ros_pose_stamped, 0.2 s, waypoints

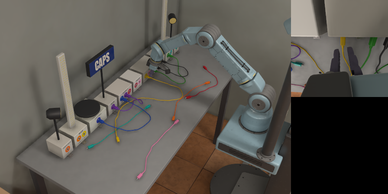R 699 13 71, 23 6 -97, 22 -98 -1, 19. Base. Camera -167 1444 1286, 41 -65 -64, -84 -54 1
pose: {position: {x: 0.6994, y: 0.0125, z: 0.0706}, orientation: {x: -0.987, y: -0.108, z: -0.118, w: 0.016}}
gripper: {position: 0.0186}
base: {forward: 0.0000, left: 0.0000, turn_left: 0.000}

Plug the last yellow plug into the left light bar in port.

pose: {position: {x: 0.6917, y: 0.0131, z: 0.0776}, orientation: {x: -0.974, y: -0.190, z: -0.118, w: 0.022}}
